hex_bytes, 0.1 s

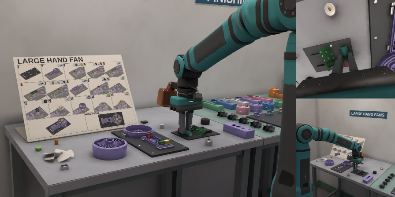R 139 349 1178, 0 100 1, -85 0 -53, 16. Camera 373, 0 20 98, 100 -2 0

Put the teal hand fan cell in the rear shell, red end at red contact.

80180178D800800800EB7
